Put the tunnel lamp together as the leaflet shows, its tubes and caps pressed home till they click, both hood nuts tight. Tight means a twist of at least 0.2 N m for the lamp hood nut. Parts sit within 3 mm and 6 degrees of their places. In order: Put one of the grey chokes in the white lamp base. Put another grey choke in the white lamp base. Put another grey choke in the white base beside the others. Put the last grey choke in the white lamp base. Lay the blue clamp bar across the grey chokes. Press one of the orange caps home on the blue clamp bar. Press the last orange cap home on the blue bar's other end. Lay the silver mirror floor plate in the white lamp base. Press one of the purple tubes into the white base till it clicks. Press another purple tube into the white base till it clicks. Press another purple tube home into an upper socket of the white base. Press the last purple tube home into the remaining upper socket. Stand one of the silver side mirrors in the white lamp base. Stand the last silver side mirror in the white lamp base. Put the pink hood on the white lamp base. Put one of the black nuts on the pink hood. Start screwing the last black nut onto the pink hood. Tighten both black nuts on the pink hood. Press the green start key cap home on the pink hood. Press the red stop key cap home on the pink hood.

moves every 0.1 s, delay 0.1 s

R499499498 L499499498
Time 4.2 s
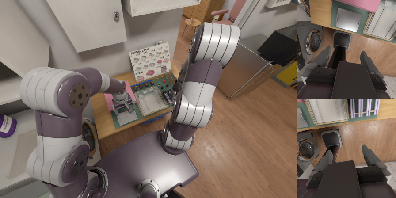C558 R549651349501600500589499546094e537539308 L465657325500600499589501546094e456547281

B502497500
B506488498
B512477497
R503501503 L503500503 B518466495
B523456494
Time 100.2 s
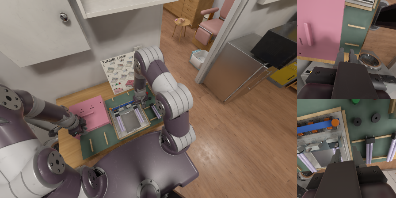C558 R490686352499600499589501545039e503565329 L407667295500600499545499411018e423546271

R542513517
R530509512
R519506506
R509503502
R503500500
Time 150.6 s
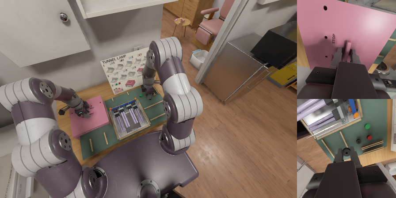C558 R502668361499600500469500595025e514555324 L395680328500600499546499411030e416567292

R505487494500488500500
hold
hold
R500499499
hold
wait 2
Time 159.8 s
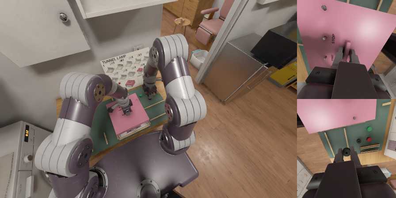C558 R503663359499600500455500589025e516551319 L463678332500600499546500411026e457562294

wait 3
L499499498
L500499497
hold
hold
L499499499500500499500
hold
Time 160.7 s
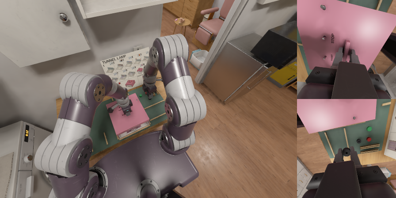C558 R503663359499600500455500589025e516551319 L463678331500600499546500411026e457562293

L499498499
L499490498
R498499498 L497483496
R490500495 L487482490
R479501492 L475486482
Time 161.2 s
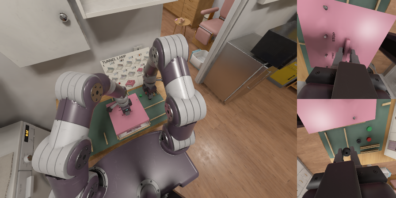C558 R503663359499600500455500589025e516551319 L463674331500600499546499411026e456559291

R466502488 L463490476
R456504485 L456494471500500501500
R451505483500499500500 L452496469
R450505482 L453497469
R451505482 L453497469
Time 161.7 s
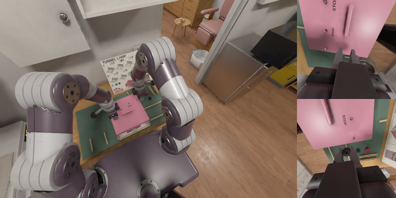C558 R485665353501600500455500589025e505553317 L444669319501600500546500411026e445551283

R450504482 L453497469
R450505482 L453497469
R450505483499500500500 L454497469
R451505483 L457497471
R452505483 L462497475
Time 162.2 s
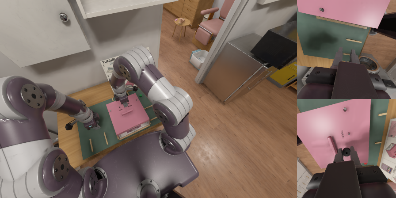C558 R458668345501600500455501589025e490558314 L420668303501600500546499411026e431547274

R455505484 L473497482
R462504487 L485498489
R474502491 L494499495
R485501495
L501499500
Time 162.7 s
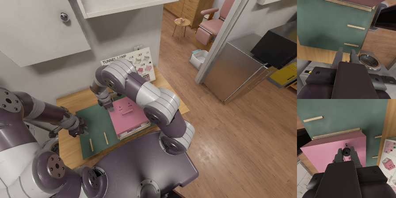C558 R437671338502600500455501589025e479566311 L408667295501600500546499411026e425547269

R499499499
R501499500
hold
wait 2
L502499500
R502499500 L503499501
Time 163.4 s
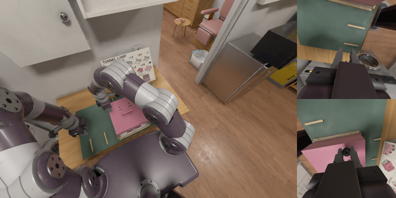C558 R435671337501600500455501589025e477566310 L408667295500600499546499411026e424547269

hold
hold
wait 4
R502502499501499500500
R502505498502499501500
R502505498
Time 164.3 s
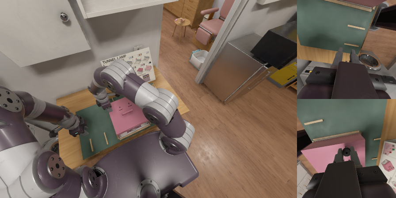C558 R435671337501600500454500589025e477567310 L408667295500600499546499411026e424547270

R502503499
R501503500
R501503500
R501502499
hold
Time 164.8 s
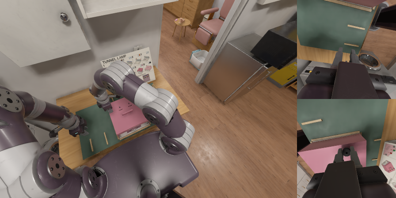C558 R435674337500600501454499589025e477568310 L408667295500600499546499411026e424547270

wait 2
R502500499
R502501499
R502503499
R502504500
R502503500
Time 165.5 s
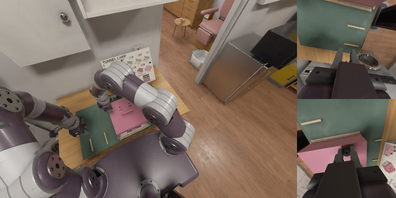C558 R436674337500600501454499589025e477568310 L408667295500600499546499411026e425547270

hold
R502499499
hold
hold
hold
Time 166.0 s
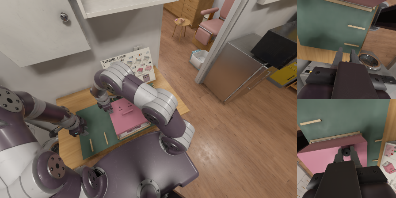C558 R436675337500600501454499589025e476569310 L408667295500600499546499411026e425547269

hold
hold
R502499499500500500511
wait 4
R501499500
hold
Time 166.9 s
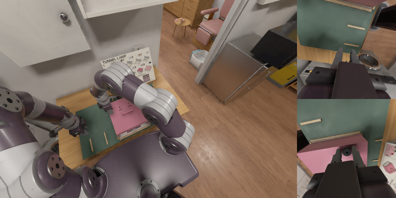C558 R436675337500600501454499589036e476569311 L408667295500600499546499411026e424547270

hold
R502489500 L504499503500492500500
R504480501 L507500508500484500512
R514480507 L510500513500474500500
R526487516500500500505 L513500517500467500500
R538494523 L515501519501463500500
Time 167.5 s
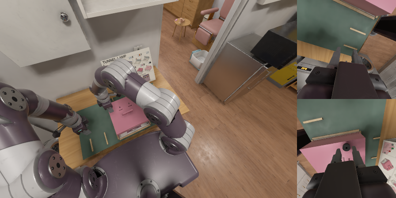C558 R438670339500600502454499589036e480564310 L410667299500600499564499424038e426547272

R545498527 L515501520501462500500
R548500529 L514500520501461500500
R549501530 L514501519500461500500
R549501529500501499500 L514501518500461500500
R549502529 L514501519501461500500
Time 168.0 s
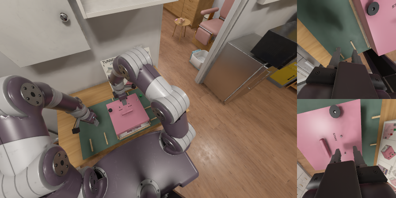C558 R460669353499600501454499589041e492560318 L417668309499600499599500483038e430550277

R548504529 L514501519501461499500
R547508528 L514500519501461499500
R544517526 L514500519501461500500
R541528524 L514501519500461500500
R537535522 L513501519500461500500
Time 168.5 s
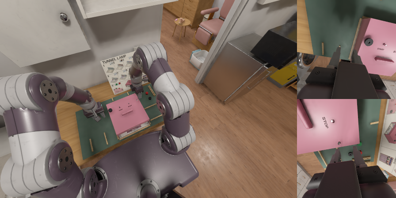C558 R485673368500600500455500589041e504562328 L424669320499600499585501553038e434553283

R534538521 L513501519501461500500
R531536518 L513501519501461500500
R527532515 L513501517501462499500
R518524510 L512501515501466499500
R510515504 L510500514501470500500
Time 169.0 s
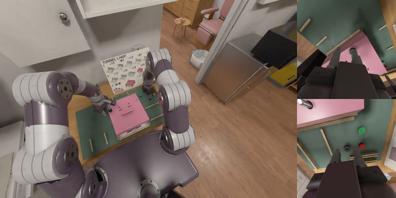C558 R502691378500600500455500589041e512576341 L430670330499600499529502596038e438557289

R504506501 L507500510500479500500
L503499504500488500500
L501499501501495500500
R499499498
hold
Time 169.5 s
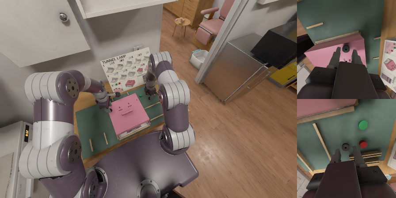C558 R505696380500600501454500589041e513580343 L434670335499600499496501600038e440559291

hold
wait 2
R499499499 L499500498
R498499498 L498500497
hold
hold
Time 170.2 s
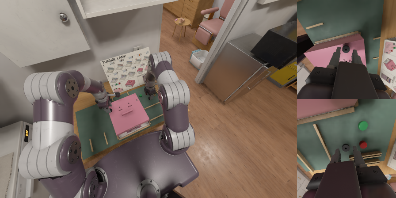C558 R504696380500600501455500589041e513580343 L433671335499600499496501600038e439559291

L500499499
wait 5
R500506499
R500513498
R500515498500500499500
R500512498
